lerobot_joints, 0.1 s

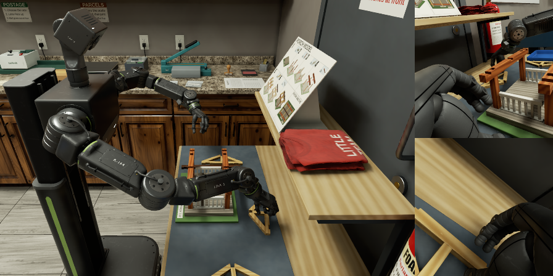R joints 61 20 -69 55 38 -53 47, 695 -148 57, 0 5 -100, 100 -8 0, 27, tips 13 19 105, 19 59 105, 5 59 105, -8 34 56, -18 33 50. L joints 29 79 -48 104 146 -42 -48, 442 256 178, -13 -64 -76, -78 54 -32, 35, tips 13 -16 104, 20 -63 105, 5 -63 106, -8 -33 55, -18 -33 50. Torso joints 691. Base. Camera 481 -918 812, 0 87 -50, 100 0 0
{"right_j1.pos": 61.3, "right_j2.pos": 20.5, "right_j3.pos": -68.7, "right_j4.pos": 55.4, "right_j5.pos": 38.4, "right_j6.pos": -52.8, "right_j7.pos": 46.6, "right_grip.pos": 33, "right_thumb_x.pos": 12.8, "right_thumb_y.pos": 19.3, "right_thumb_z.pos": 104.6, "right_index_x.pos": 19.4, "right_index_y.pos": 58.7, "right_index_z.pos": 104.9, "right_middle_x.pos": 5.3, "right_middle_y.pos": 59.1, "right_middle_z.pos": 105.2, "right_ring_x.pos": -8.3, "right_ring_y.pos": 33.5, "right_ring_z.pos": 55.7, "right_little_x.pos": -18.0, "right_little_y.pos": 32.7, "right_little_z.pos": 50.4, "left_j1.pos": 29.4, "left_j2.pos": 79.4, "left_j3.pos": -48.1, "left_j4.pos": 104.1, "left_j5.pos": 146.4, "left_j6.pos": -41.9, "left_j7.pos": -47.6, "left_grip.pos": 43, "left_thumb_x.pos": 12.9, "left_thumb_y.pos": -15.6, "left_thumb_z.pos": 104.4, "left_index_x.pos": 19.9, "left_index_y.pos": -62.8, "left_index_z.pos": 105.5, "left_middle_x.pos": 5.2, "left_middle_y.pos": -63.0, "left_middle_z.pos": 105.5, "left_ring_x.pos": -8.1, "left_ring_y.pos": -33.3, "left_ring_z.pos": 55.3, "left_little_x.pos": -17.7, "left_little_y.pos": -32.8, "left_little_z.pos": 49.8, "t1.pos": 691.3, "forward.pos": 0.0, "left.pos": 0.0, "turn_left.pos": 0.0}

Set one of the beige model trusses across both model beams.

{"right_j1.pos": 62.8, "right_j2.pos": 14.0, "right_j3.pos": -69.8, "right_j4.pos": 45.3, "right_j5.pos": 35.3, "right_j6.pos": -52.3, "right_j7.pos": 47.7, "right_grip.pos": 33, "right_thumb_x.pos": 12.8, "right_thumb_y.pos": 20.0, "right_thumb_z.pos": 104.3, "right_index_x.pos": 19.7, "right_index_y.pos": 58.2, "right_index_z.pos": 105.0, "right_middle_x.pos": 5.3, "right_middle_y.pos": 59.5, "right_middle_z.pos": 104.9, "right_ring_x.pos": -8.9, "right_ring_y.pos": 33.4, "right_ring_z.pos": 55.2, "right_little_x.pos": -17.6, "right_little_y.pos": 32.8, "right_little_z.pos": 49.9, "left_j1.pos": 29.4, "left_j2.pos": 79.5, "left_j3.pos": -48.1, "left_j4.pos": 104.2, "left_j5.pos": 146.5, "left_j6.pos": -41.8, "left_j7.pos": -47.6, "left_grip.pos": 43, "left_thumb_x.pos": 12.7, "left_thumb_y.pos": -15.4, "left_thumb_z.pos": 104.8, "left_index_x.pos": 20.0, "left_index_y.pos": -62.7, "left_index_z.pos": 105.5, "left_middle_x.pos": 5.2, "left_middle_y.pos": -62.9, "left_middle_z.pos": 105.1, "left_ring_x.pos": -8.2, "left_ring_y.pos": -33.4, "left_ring_z.pos": 55.1, "left_little_x.pos": -17.5, "left_little_y.pos": -32.8, "left_little_z.pos": 50.0, "t1.pos": 691.3, "forward.pos": 0.0, "left.pos": 0.0, "turn_left.pos": 0.0}
